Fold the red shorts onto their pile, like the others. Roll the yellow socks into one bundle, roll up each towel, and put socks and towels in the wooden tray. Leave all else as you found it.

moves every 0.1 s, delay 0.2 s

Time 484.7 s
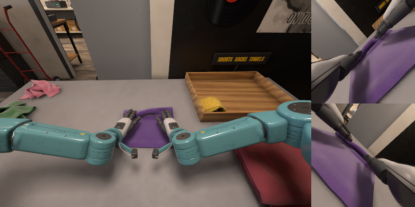C543 R512620330497596527490473596030t556604574i527644597m504653602e587559297 L470620330503596527490527404029t556396574i527357597m504347602e396558288 E500543

hold
hold
R500495501 L500496499
R500491501 L500491499
R500487504 L500486501e499489502
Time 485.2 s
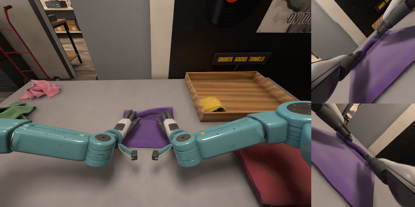C543 R512620329497596527490473596030t556604574i527644597m504653602e587560297 L470620329503596527490527404030t556396574i527357597m504347602e396558288 E500543

R500486509 L500485504
R500491515 L500490510
R500496519e499492502 L500495516
R500498521 L500497519
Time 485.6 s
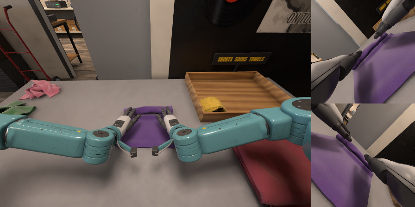C543 R512614332497596526490473596030t556604574i527644597m504653602e588556297 L470614330503596527490527404029t556396574i527357597m504347602e395554289 E500543

R500499522 L500498518
R500500522 L500499517
R500501521 L500501517
R500503521 L500503516
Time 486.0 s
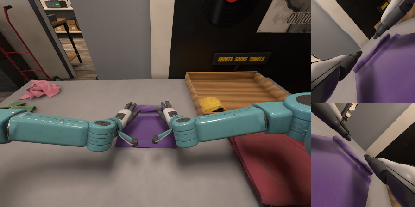C543 R512613340497596526490473596030t556604574i527644597m504653602e587554298 L470613337503596527490527404029t556396574i527357597m504347602e396553289 E500543

R500506520e495500502 L500505515e505498503
R500509519e494501502 L500507514
R500511518e494504501 L500509513
R500511514e495505501 L500509509
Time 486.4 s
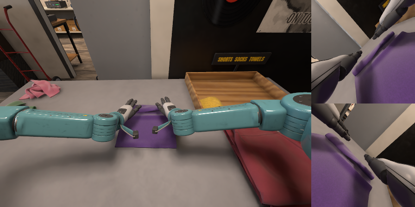C543 R512616350497596526490474596030t556604574i527644597m504653602e585554299 L470614345503596527490527404029t556396574i527357597m504347602e398552291 E500543

R500507509 L500506507
R500504504 L500503503
L500501501
hold
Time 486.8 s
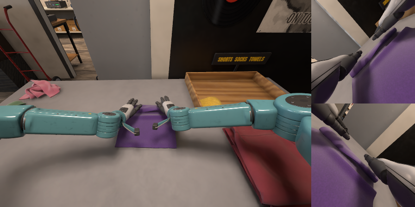C543 R512619355497596526490473596030t556604574i527644597m504653602e583556299 L470618348503596527490527404029t556396574i527357597m504347602e399554292 E500543

hold
R500495498499500500500 L500495499498499500500
R499489495496501501500 L501490498496499499500
R497482491493503502500 L503483497493498498500
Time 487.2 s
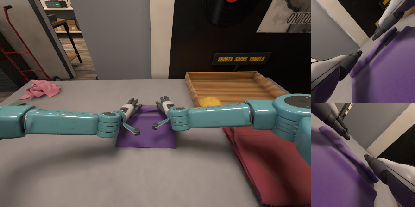C543 R512619355497596526490474596030t556604574i527644597m504653602e583556299 L470618348503596527491527404029t556396574i527357597m504347602e399554292 E500543

R496477489491503503500 L504479496491497497500
R496475488491503503500 L504477496491497497500
R497475488491503502500e501481502 L504477496491497498500e502481503
R496476487490503502500e500481502 L504477496490497498500e503480503
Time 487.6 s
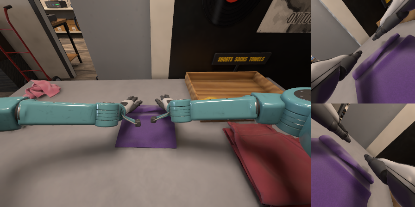C543 R511610350494599515495485599030t556604574i527644597m504653602e585550299 L472609346506599515495515401029t556396574i527357597m504347602e399548292 E500543

R496477488490502502500e500484501 L504478496490497498500
R496481490492502502500e500488500 L503482496492498498500
R498486493495502502500 L502487498495499498500
R499493496497501501500 L501494499
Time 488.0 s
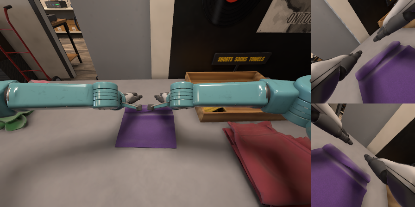C543 R509601345491600503498497600030t556604574i527644597m504653602e585544300 L473601344508600503499503400029t556396574i527357597m504347602e400542293 E500543

R500498499
hold
hold
hold
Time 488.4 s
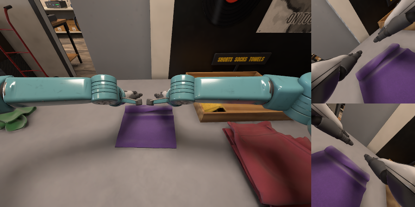C543 R509599343490600499500501600030t556604574i527644597m504653602e585543300 L473599344510600500500500400029t556396574i527357597m504347602e400540293 E500543

Lt510508504i499505505m500502502
L500500500t522533521i497513514m500513511
Lt514562538i495528523m500527519
Lt480585545i496530521m500536517
Lt442586530i497521512m500530512
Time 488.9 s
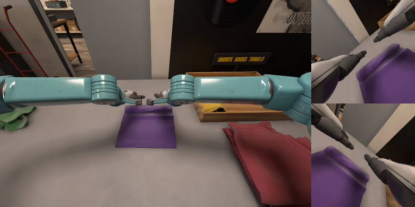C543 R509599343490600499500501600030t556604574i527644597m504653602e585543300 L473599344510600500500500400045t576425593i524370610m504360614e400540293 E500543

Lt449554514i499513506m500518505
Lt466530499m500510502
Lt488512497
Lt493506498
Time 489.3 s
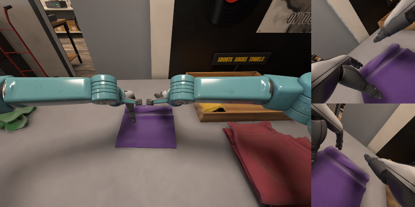C543 R509599343490600499500501600030t556604574i527644597m504653602e585543300 L473599344510600500500500400096t522506625i521394624m504391625e400540293 E500543

Rt510493504i499495505m500498502 Lt497503499
Rt523468520i497486514m500487511
Rt514438538i496472522m500476518
Rt480414545i496470520m500464518
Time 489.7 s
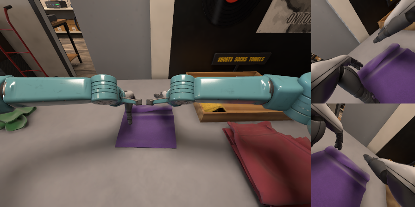C543 R509599343490600499500501600034t567595580i525638603m504649606e585543300 L473599344510600500500500400096t516512623i521394624m504394625e400540293 E500543

Rt442413531i497480512m500469512
Rt449446514i499488506m500479506
Rt466471499m500490502
Rt488488497
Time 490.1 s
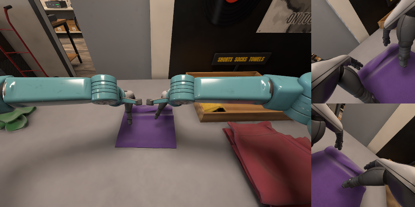C543 R509599343490600499500501600091t538506626i521611622m504613624e585543300 L473599344510600500500500400096t515512623i521394624m504394625e400540293 E500543

Rt493500499i500497501m500495500 Lt500497501i500503501m500503500
R500501500t497509500i500493501m500491500 L500501499499500500500t500492501i500508501m500508500
R500502500499500500500t498515500i500488500m500488500 L500502499498500500500t500489501i500511501m500512500
R500504499497500500500t499512500m500488500 L500504499497500500500t499488500i500512500m500512500
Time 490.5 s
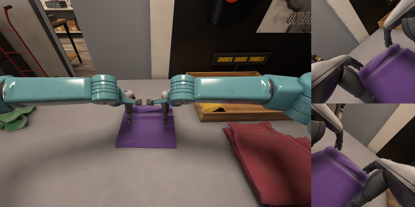C543 R509599343490600499500501600096t516492624i521603625m504605625e585543300 L473599344510600500500500400096t516511623i521396625m504395625e400540293 E500543

R500505498496500500500t499512500i500495498m500488500 L500505498497500500500t499488500i500511500m500512500
R500506497496500500500t500514500i500494499m500488500 L500505498497500500500t500487500i500511500m500512500
R500505498497500500500t500513500i500489500m500488500 L500505498496500500500t500486500i500511500m500512500
R500505498497500500500t500511500i500487500m500488500 L500505498496500500500t500488500i500511500m500512500
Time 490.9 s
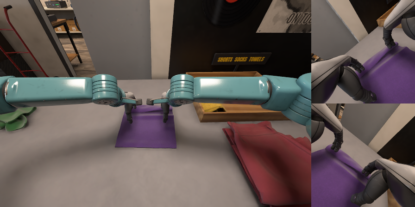C543 R509601343490599494500506600063t515511624i521590625m504587625e584544300 L473601343510599495500495400066t515494624i521414626m505413625e401541294 E500543

R500505498496500500500t500509500i500487500m500488500 L500505497496500500500t500489500i500512500m500512500
R500506498496500500500t500508500i500488500m500488500 L500506498497500500500t500491500i500512500m500512500
R500506498496500500500t500503500m500497500 L500506498497500500500t500491500i500506500m500505500
R500505498497500500500t501506498i500496499m500498499 L500506497496500500500t500498500i500505500m500505500
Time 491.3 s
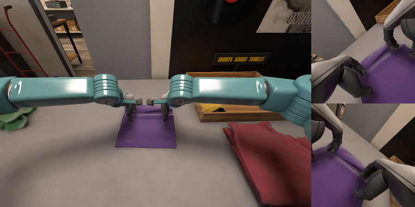C543 R509603341490599489500511599035t515523624i521574625m504572625e584545300 L474603342510599490500490401036t515480624i521428626m505428625e401541294 E500543

R500505497497500500500t500499500i500499500m500498500 L500505498496500500500t500497500
R500506497496500500500t500501500i500499500m500499500 L500505498496499500500m500501500
R500506498496500500500t501511497i499491498m500496499 L500505498497500500500t501491498i500507498m500503499
R500505498496500500500t500500501i500499500m500498500 L500505498497500500500t500499500i500501500m499500500
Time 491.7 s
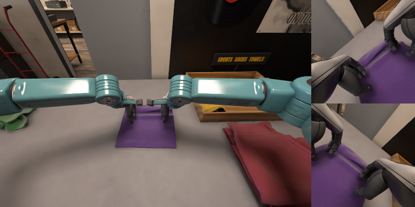C543 R509605340490598485500515599029t515526624i521570625m505569625e583546300 L474605340510598484500484401028t515476624i521433626m505432625e402542294 E500543

R500505498497500500500t500501500i500500501m500499500 L500506498496500500500t500495499i500503499m500503499
R500505498497500500500t500508498i500495499m500496499 L500506498496500500500t500502501i500497501m500500501
R500505498496500500500t500501500i500500501m499500500 L500505497497500500500
R499504498497500500500t500507499i500495499m500497500 L500504498497500500500m500499500
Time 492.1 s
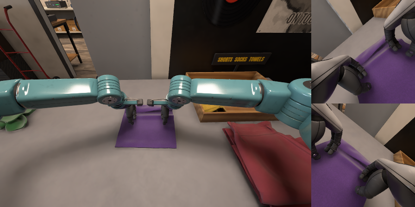C543 R509608339490597479500521598020t516531623i521566625m505567624e583547300 L474608339510597479500478402020t515471624i521436625m504434625e403543295 E500543

R500503498498500500500t499493502i500503501m500501501 L500503499t500501500i500499500
R500502499 L500502499499500500500
hold
hold
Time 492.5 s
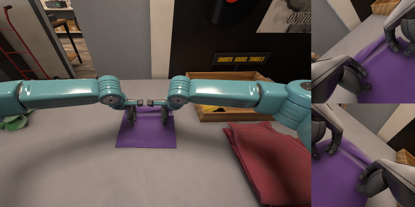C543 R509609338490596475500525597020t515530624i521565625m504566625e582548300 L474609338510596476500476403024t515473624i521434626m504433625e403544295 E500543

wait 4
R500501500 L500501500
R500503500 L500503500
R500505500 L500504500
R500505500 L500504500
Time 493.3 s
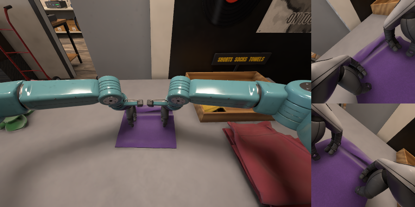C543 R509610338490596475500525597024t515528624i521566625m504566625e582548301 L473610338510596476500476403024t515473624i521434625m504433625e403544295 E500543

R500504500 L500505500
R500504500 L500505500
R500505500 L500505500
R500506500 L500505500
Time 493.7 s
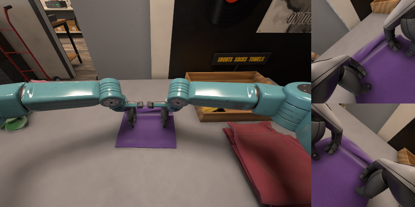C543 R509611338490596475500525597023t515528624i521566625m504566625e582549300 L473611338510596476500476403024t515473624i521434625m504434625e403545295 E500543

R500500500 L500500500m500499501
hold
Ri501502500m500502501
Rm500502501 Li500499500m499499501
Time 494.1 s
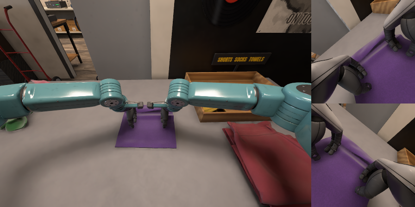C543 R508611339490596476500525597023t515528624i521565625m504565624e582549300 L473611339510597476500476403024t515473624i521434625m504434625e403546295 E500543

Rm499502502
Ri500501501 Li500499500
R501501499i500501501 L500501499
R501501496m500502501 L500501496m500498501
R501501492m500502501 L500501492
R500501487 L500501487
R500502483 L500501483
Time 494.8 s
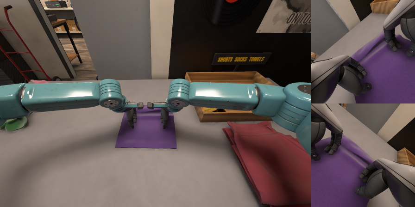C543 R509611337490596476500524597025t515527624i521567626m504566626e583549300 L474611337510597476500476403024t515473624i521433625m504434625e402546295 E500543

R500502482m500502500 L500501482
R501502482 L500501483
R501502483i500499499 L500501483
R500501483m500501500 L500501482i500501500
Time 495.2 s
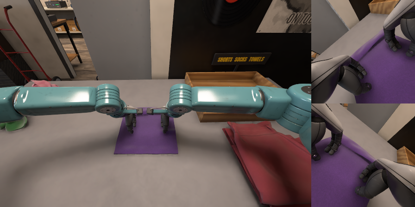C543 R509611330490597476500524597025t515527624i521567626m504567626e585550299 L474611330510597476500476403025t515473624i521433625m504433626e400546293 E500543

R500501482 L499501482
R500502482e503498499 L499501483m501499500
R501501483m500500501 L500501483
R501501483500500500500m500500501 L500501482e499497499
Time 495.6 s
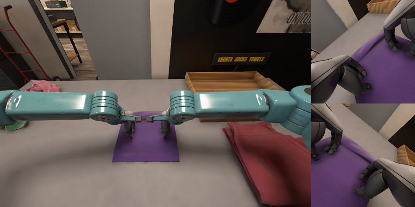C543 R509611322490597476500524597025t515527624i521566625m504567625e586550299 L474611322510597476500476403024t515473624i521434625m504433625e398546292 E500543

R500501483 L500501483500500501500
R500501484 L500501484
R500501487 L500501487m499500501
R500501490 L500501491
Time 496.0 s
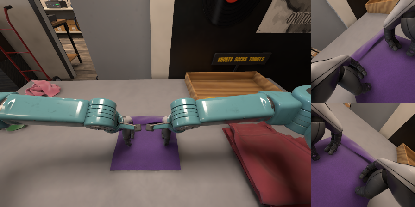C543 R509611315490597476500524597024t515527624i521566625m504567626e587550299 L474611315509597476500476403024t515473624i521434625m505433625e397546291 E500543

hold
L500501499
Li500499500
Lm500499500
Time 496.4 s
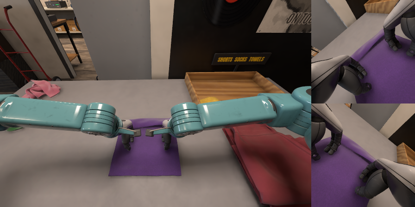C543 R509611313490597476500524597024t515527624i521566625m504566625e587550299 L474611313509597476500476403024t515473624i521434625m504434626e397546291 E500543

R500500500500500500500t501498500i500502500m500502500 L500499500t500502500i500498500m500497500
R500495501502500500500 L500495501i500498500
R499489503505500499500m500502500 L500490504t500501500
R499484507510500500500 L500484509
R499484511513500500500 L499482513499500499500m500501500
R499488516514500500500m500499500 L499484517
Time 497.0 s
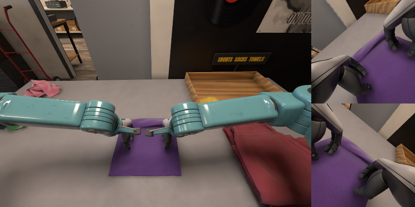C543 R509608314491598481500519598028t515526624i521568625m504568625e587548299 L474608314509597476500476403028t515474624i521432625m504431626e397544291 E500543

R499492520515500500500e497495501 L499488520
R499494522515500500500e497496501 L500490522
R499496522514500500500e497499501 L499492522
R500499522514500500500 L498496523
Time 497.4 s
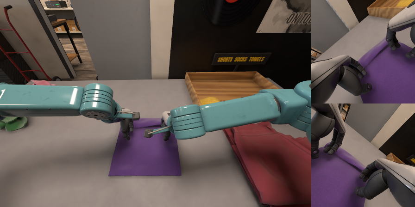C543 R508603322491600503500497600028t515525624i521568625m504568625e586546299 L473602322510596475500475403027t515474624i521432625m504432625e398541292 E500543

R500501522515500500500 L499498525
R499505520515500500500 L499499525
R499508517513500500500 L499499523
R499508513510500500500 L499500518e506497504
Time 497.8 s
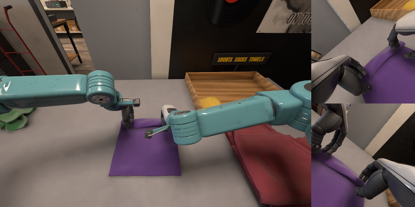C543 R508603332491597521500478598027t515525624i521568625m504568625e585548300 L473600331510596475500475403027t515474624i521432625m504432625e399541293 E500543

R500507508507500500500 L499501513
R500504504 L499500507
R500501501501500500500
hold
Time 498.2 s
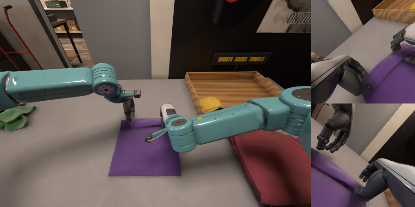C543 R508606338491593537500463593027t515525624i521568625m504567625e584552299 L472600339510596475500475403027t515474624i521432625m504432625e402540294 E500543

hold
R500504499501500500500e498500500
R500508498502500500500e498503500
R500510497502500500500e498506500
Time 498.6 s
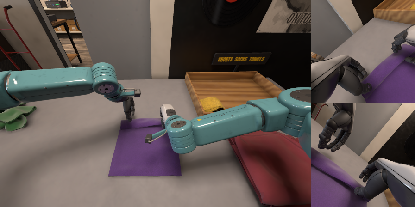C543 R508606338491592537500463593027t515525624i521568625m504568625e584552300 L472600339510596475500475403027t515474624i521432625m504432625e402540294 E500543

R500509497502500500500
R500506498
R500502499
hold
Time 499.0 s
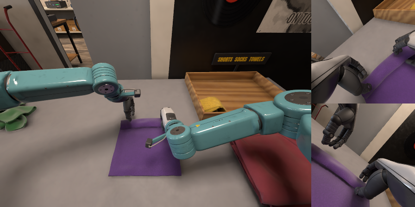C543 R508610337491591540500460592027t515525624i521568625m504567625e583554299 L472600339510596475500475403027t515474624i521432625m504432625e402540294 E500543

hold
R500501500t500505500i500497500m500495500
hold
R500502500i500497501m500495500
Rt500504500i500497501m500494500
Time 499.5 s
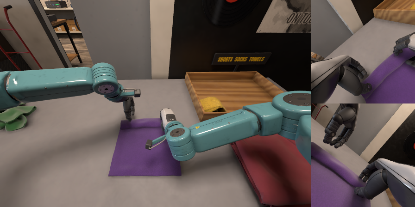C543 R508610337491591540500460592023t515528624i521567625m504565626e583555299 L472600339510596475500475403027t515474624i521432625m504432625e402540294 E500543

R500501501t500504500i500496500
R500501501t500504500i500493500m500494500
R500502500t500504500i500493500
Rt499505500i500494500
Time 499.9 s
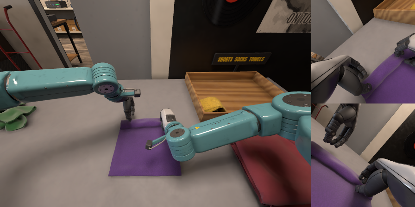C543 R508610337491591540500460592015t516532624i521563626m504559626e582555299 L472600339510596475500475403027t515474624i521432625m504432625e402540294 E500543

Rt500505498i499495498m500496498
R500501500t501516495i499489496m500492497
Rt502521492i499487494m500490496
Rt502517494i499490496m500492497
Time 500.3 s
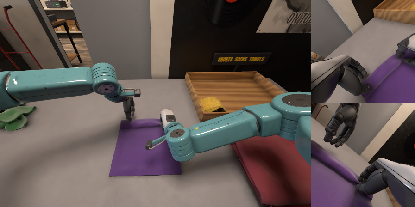C543 R508611337491591540500460592005t515535624i521555625m504556626e582555299 L472600339510596475500475403027t515474624i521432625m504432625e402540294 E500543

Rt501513495i499492497m501494497
Rt501511496i500494498m501496498
R500500500501500500500t501508498i500495499
R500499499503500500500t501507498i500496499m500497499
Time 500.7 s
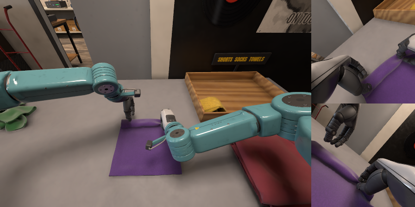C543 R508611337491591540500460592001t515538624i521554625m504554625e582555299 L472600339510596475500475403027t515474624i521432625m504432625e402540294 E500543

R500498498505500500500t500506498
R500498496508500500500t500505499i500497499
R500498494511500500500t500504499i500498499
R500499493512500500500t500503499i500499499m500498499e493507500
